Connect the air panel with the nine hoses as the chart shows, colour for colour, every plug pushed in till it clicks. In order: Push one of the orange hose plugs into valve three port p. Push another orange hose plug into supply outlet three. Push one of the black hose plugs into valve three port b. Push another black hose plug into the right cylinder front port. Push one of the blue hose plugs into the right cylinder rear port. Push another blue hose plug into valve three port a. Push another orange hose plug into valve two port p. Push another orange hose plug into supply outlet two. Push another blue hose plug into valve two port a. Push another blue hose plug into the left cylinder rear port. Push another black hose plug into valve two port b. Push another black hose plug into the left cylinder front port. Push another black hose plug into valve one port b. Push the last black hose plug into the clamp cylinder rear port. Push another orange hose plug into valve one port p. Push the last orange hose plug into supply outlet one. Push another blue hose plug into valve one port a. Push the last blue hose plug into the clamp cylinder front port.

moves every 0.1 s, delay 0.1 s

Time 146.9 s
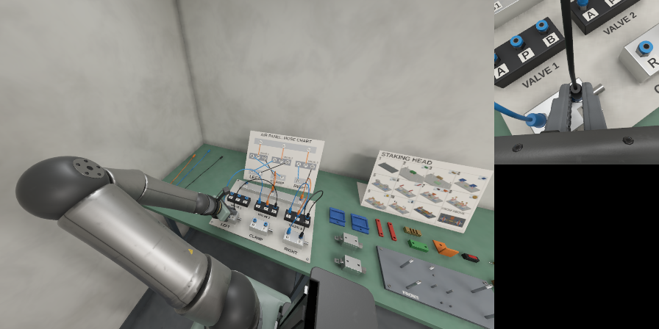C539 R484666367551576539561500420024e427549296 E433539

R500501500
hold
hold
hold
hold
R496493497
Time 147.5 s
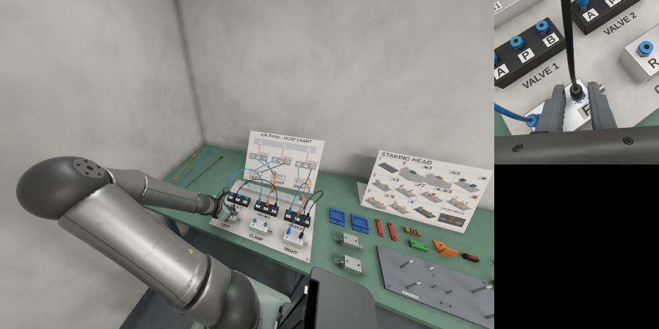C539 R484666367551576539561500420024e427549296 E433539

R489483493
R479473489
R468467488
R459469490
R451473494500500500503
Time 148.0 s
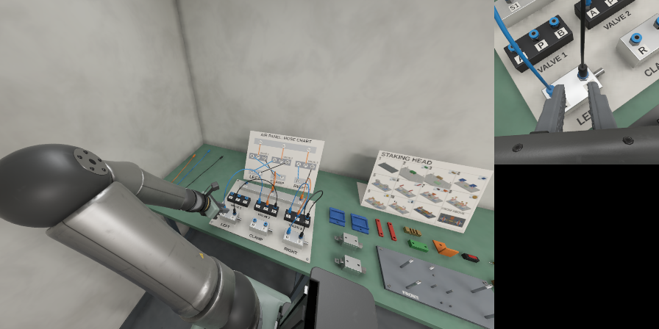C539 R469652362551577539561501421024e443535284 E433539

R446479501
R444484506499500500500
R445486511496500505500
R448487515492500511503
R454490519487500516500
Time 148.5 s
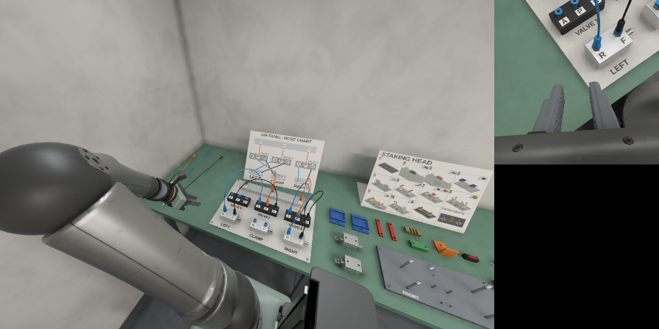C539 R439642366545583534561500421030e444534284 E433539

R456494521484500520500
R461499524484500522500
R465504525483499523503
R468508525482498524500
R470511525482497524500
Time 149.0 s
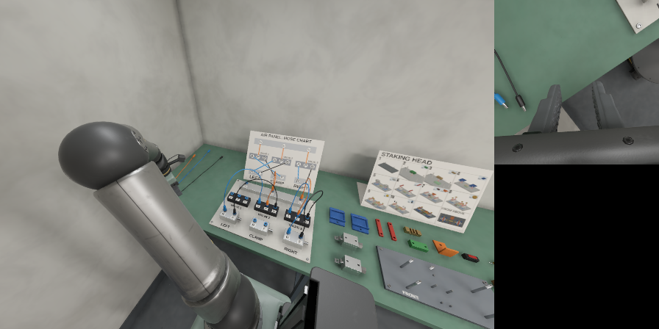C539 R417642378507600504562499421033e448538305 E433539

R473514524482495523500
R475516523482493522500
R476518522481492521500
R477521521481491520500
R477524521480491519500
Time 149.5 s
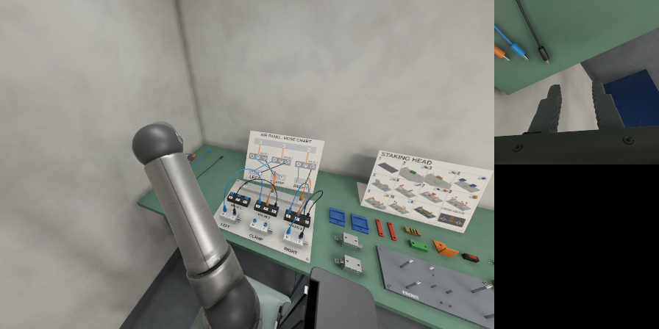C539 R403651390470590467573499431033e450556334 E433539

R478526520480492518500
R481529516483493515500
R486530511486494512500
R491525505491496507500
R495519501495498504500
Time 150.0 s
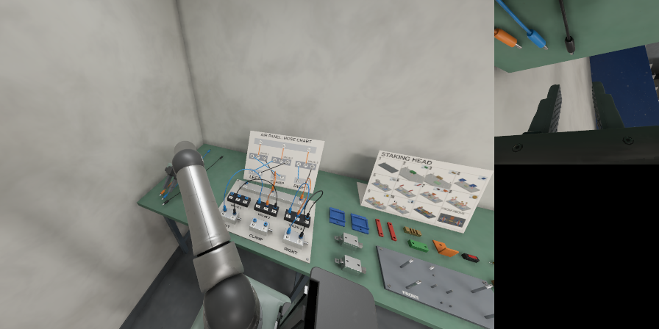C539 R393665397456566439581500442033e451589356 E433539

R497510498
hold
hold
hold
R499504499500501500497
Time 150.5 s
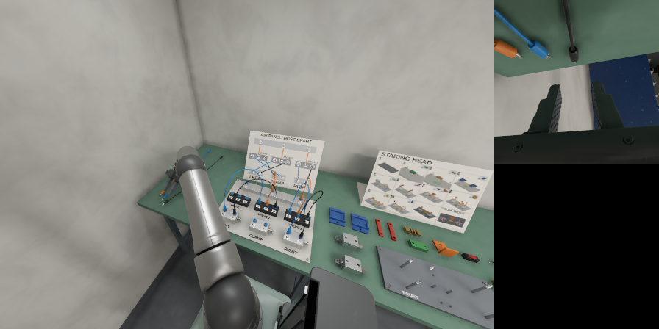C539 R392667397456565438581500442033e451592357 E433539

R497509496500501500493
R495516493
R494520492
R494520492
R495519492
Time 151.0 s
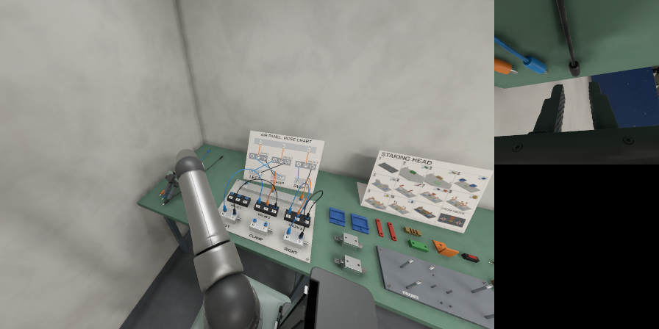C539 R390676393455564438581500441026e449594357 E433539

R496514494
R497509496500500500497
hold
hold
R500500500500500500477
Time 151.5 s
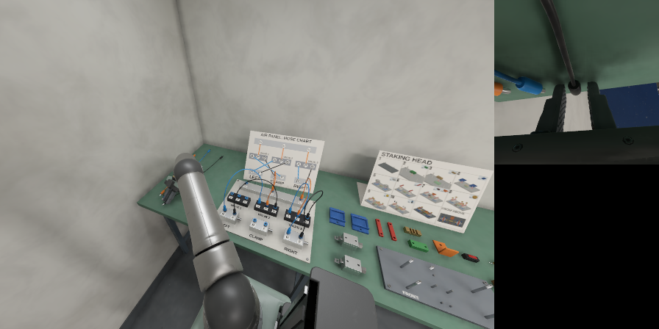C539 R388680391455564438581500441023e448596357 E433539

hold
hold
hold
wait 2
R501492499
R502482496502500499500
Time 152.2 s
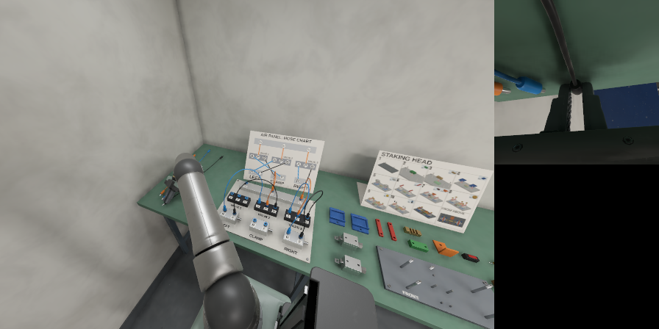C539 R389679391455564438581500441011e448595357 E433539

R504472488507500495500
R507467479513500490500
R512466474517500487500
R515469472519500486500
R516473473521499484500
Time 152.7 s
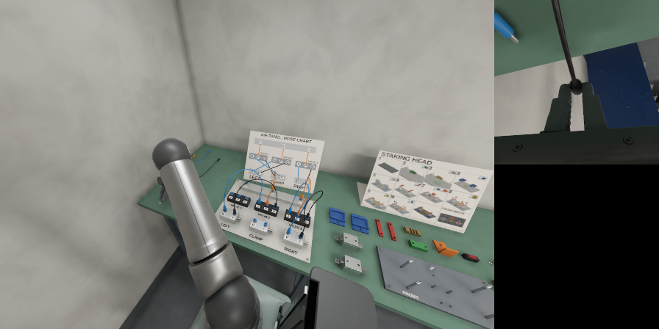C539 R393662380468585458581501441011e445562337 E433539

R518474474522500483500
R521475476521503483500
R523475479521506483500
R526475485521509482500
R531474490520510481500
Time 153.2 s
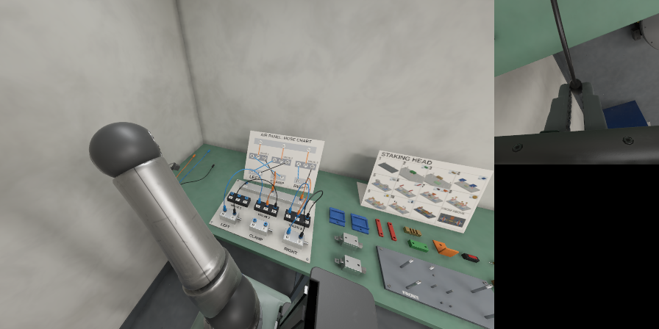C539 R406648367497600497575500434011e446539305 E433539

R535475499519511481500
R538476507518513481500
R541479514517514480500
R542482518515514479500
R543486522513516480500
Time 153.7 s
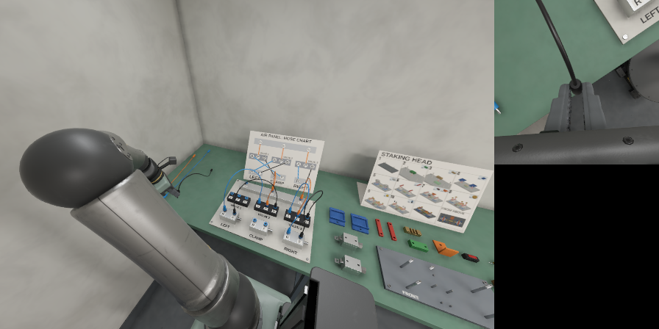C539 R427636371535590525558500418011e445535290 E433539

R544489524511517481500
R545493525508517485500
R545497525505518490500e484515522
R546503523502519495500
R546508521501519498500
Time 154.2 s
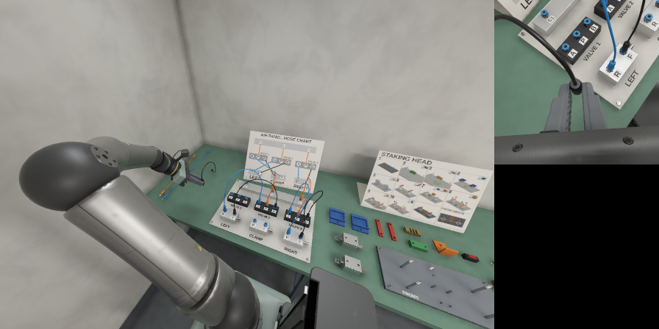C539 R453634384562576517526500404011e435543298 E433539

R547511518501519499500
R548515515500518500500
R547520511500517500500
R546524508500516500500
R543528505500514500500
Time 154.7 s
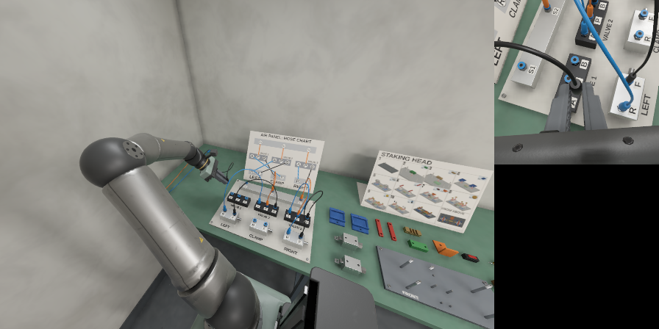C539 R479643391565576495492500400011e435553317 E433539

R541532503500512500500
R534533500501508500500
R527531499501504500500
R517524499
R509517500
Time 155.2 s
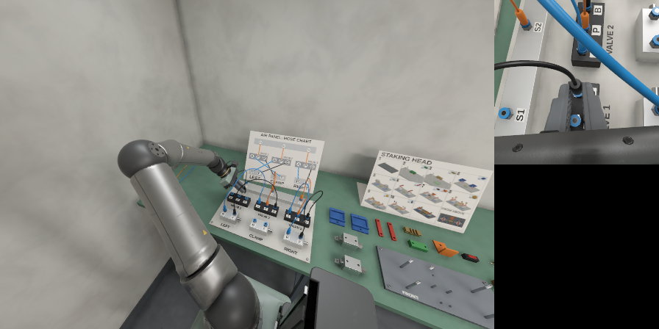C539 R496660392564576486478500402011e436562330 E433539

R503509499
hold
hold
hold
hold
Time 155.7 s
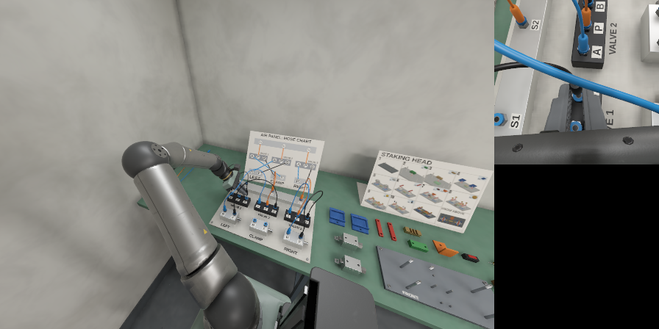C539 R497662392564576486479500402011e436563331 E433539

R500503500
R500507500
R500508500
R500507500
R500507500
R500509500
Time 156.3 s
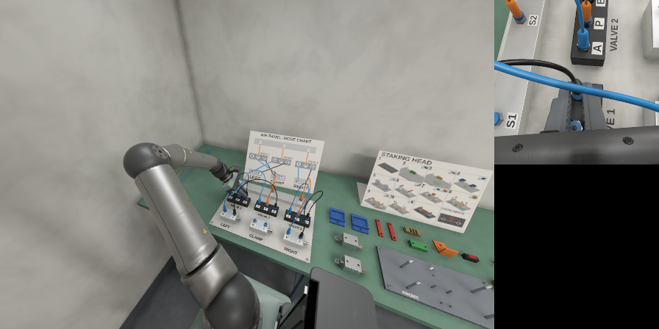C539 R497666392564576486479500402011e435566333 E433539

R500510500
R500513500
R500514500500500501500
R500517500
R500515500
